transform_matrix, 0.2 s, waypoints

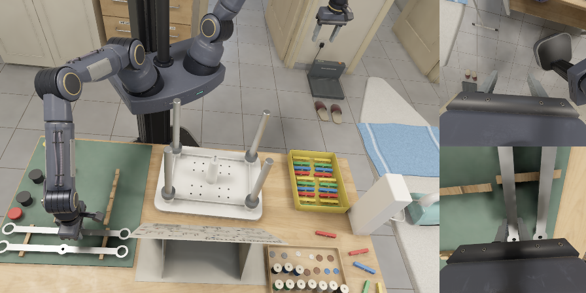R 462 -583 25, 0 0 -100, 82 -57 0, 19. L 365 505 383, 0 0 -100, -46 -89 0, 65. Base. Camera 981 -544 1061, -44 43 -79, 57 81 13
right matrix: 0.570 0.821 -0.003 0.462 0.821 -0.570 0.001 -0.583 -0.001 -0.003 -1.000 0.025; gripper: 0.019
left matrix: 0.886 -0.464 0.002 0.365 -0.464 -0.886 0.001 0.505 0.001 -0.001 -1.000 0.383; gripper: 0.065
base: 0.000 0.000 0.000

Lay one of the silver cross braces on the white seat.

right matrix: 0.571 0.821 -0.002 0.461 0.821 -0.571 0.000 -0.581 -0.001 -0.002 -1.000 0.054; gripper: 0.007
